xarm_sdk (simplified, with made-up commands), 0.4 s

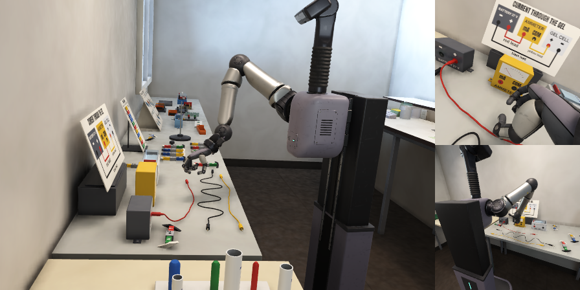R 430 -171 107, 12 41 -90, 96 -29 0, 13, tips 14 22 91, 14 57 92, 5 37 62, -8 34 55. Base. Camera 688 1261 568, -23 -95 -23, -97 22 6
arm.set_servo_cartesian([429.5, -171.1, 107.0, -179.7, -25.3, 73.3])
arm.set_gripper_position(132)
arm.move_thumb(14.1, 21.8, 90.8)
arm.move_index(14.5, 57.0, 91.6)
arm.move_middle(5.3, 36.9, 62.2)
arm.move_ring(-8.3, 33.6, 55.1)
base.move(0.0, 0.0, 0.0)

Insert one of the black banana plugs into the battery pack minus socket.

arm.set_servo_cartesian([430.3, -171.0, 107.0, -179.8, -25.3, 73.2])
arm.set_gripper_position(133)
arm.move_thumb(14.1, 21.7, 90.9)
arm.move_index(14.1, 56.2, 92.0)
arm.move_middle(5.3, 37.1, 61.6)
arm.move_ring(-8.3, 33.6, 54.9)
base.move(-10.9, 50.7, 0.3)
